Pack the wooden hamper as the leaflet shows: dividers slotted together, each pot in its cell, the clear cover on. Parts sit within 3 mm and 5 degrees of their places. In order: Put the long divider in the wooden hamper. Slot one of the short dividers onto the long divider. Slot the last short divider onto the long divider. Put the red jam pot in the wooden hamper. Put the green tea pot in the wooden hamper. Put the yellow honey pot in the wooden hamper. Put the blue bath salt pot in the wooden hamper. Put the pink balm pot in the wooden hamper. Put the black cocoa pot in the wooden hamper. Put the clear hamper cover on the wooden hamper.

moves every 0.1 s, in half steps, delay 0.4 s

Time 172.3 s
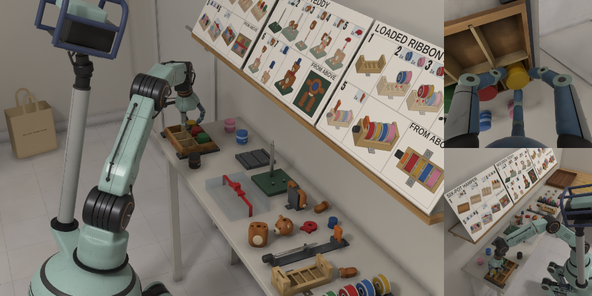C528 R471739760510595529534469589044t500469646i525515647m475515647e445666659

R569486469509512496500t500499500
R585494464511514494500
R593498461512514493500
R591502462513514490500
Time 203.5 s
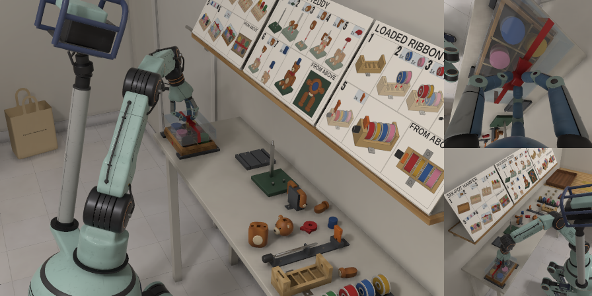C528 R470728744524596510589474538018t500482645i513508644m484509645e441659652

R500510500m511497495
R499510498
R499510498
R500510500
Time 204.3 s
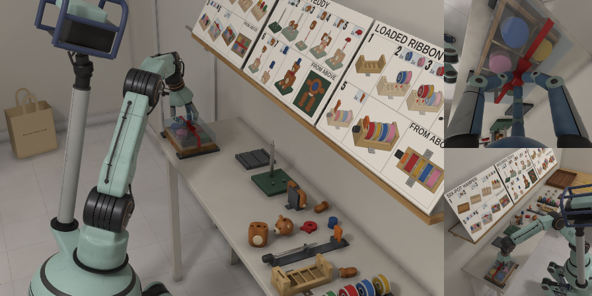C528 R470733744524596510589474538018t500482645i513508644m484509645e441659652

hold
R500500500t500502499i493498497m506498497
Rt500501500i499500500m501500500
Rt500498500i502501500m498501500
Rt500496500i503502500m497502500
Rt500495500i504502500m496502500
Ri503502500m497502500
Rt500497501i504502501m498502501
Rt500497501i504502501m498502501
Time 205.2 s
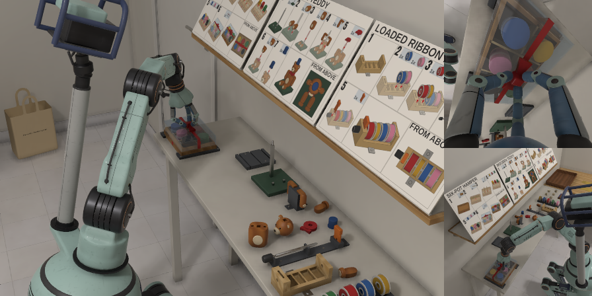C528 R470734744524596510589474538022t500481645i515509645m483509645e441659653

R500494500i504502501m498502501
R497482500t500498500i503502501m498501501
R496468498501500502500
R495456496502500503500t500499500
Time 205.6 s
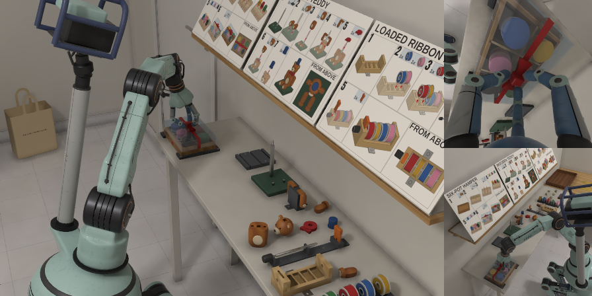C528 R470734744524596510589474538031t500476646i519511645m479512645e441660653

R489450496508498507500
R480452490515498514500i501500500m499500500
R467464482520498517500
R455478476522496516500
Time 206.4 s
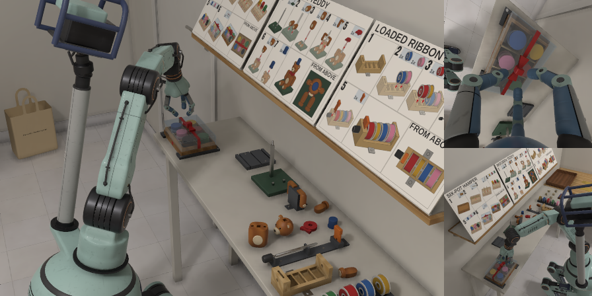C528 R463720741514596523590478537037t500473646i523513646m477513647e440653643

hold
hold
hold
hold
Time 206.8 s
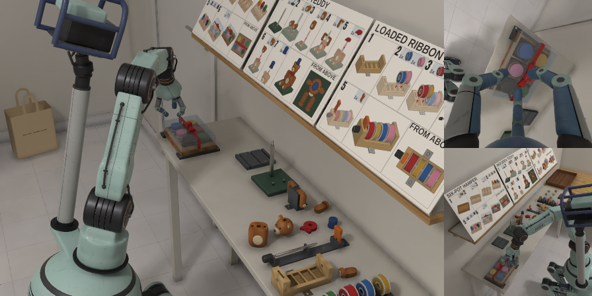C528 R456719738509594532591479536038t500473646i523513646m477513647e439648633

hold
hold
hold
hold
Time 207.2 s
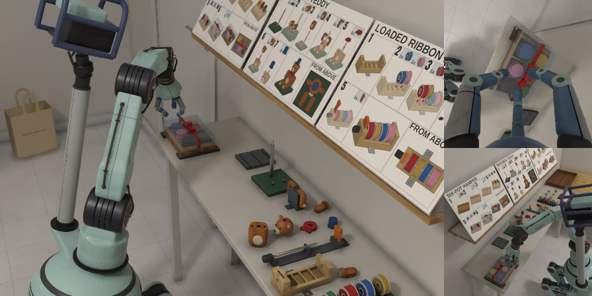C528 R456719738509594532591479536038t500473646i523513646m477513647e439648633

hold
hold
hold
hold
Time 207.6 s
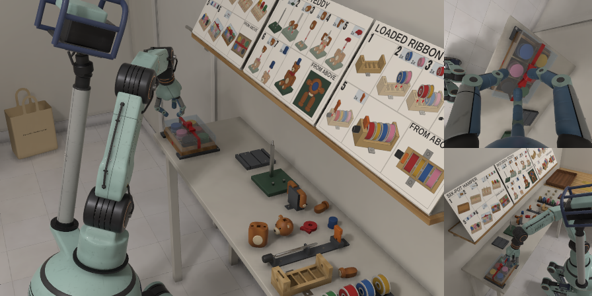C528 R456719738509594532591479536038t500473646i523513646m477513647e439648633

done
